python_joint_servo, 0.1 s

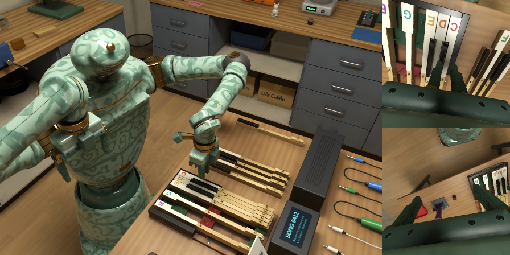R joints 142 54 -75 122 -104 147 -158, 345 -225 1106, 0 0 -100, 0 100 0, 110. L joints 123 26 -101 108 133 -99 120, 485 77 901, 1 -1 -100, -18 98 -1, 19. Torso joints 182. Base. Camera 903 -477 1707, -49 57 -66, 77 64 -1
right.servo_j([2.483, 0.940, -1.311, 2.135, -1.823, 2.561, -2.765])
right.gripper.move(0.110)
left.servo_j([2.151, 0.462, -1.754, 1.885, 2.328, -1.725, 2.093])
left.gripper.move(0.019)
torso.move(0.182)
base.move(0.000, 0.000, 0.000)

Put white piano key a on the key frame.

right.servo_j([2.484, 0.939, -1.312, 2.135, -1.823, 2.561, -2.765])
left.servo_j([2.172, 0.656, -1.776, 2.019, 2.329, -1.750, 2.045])
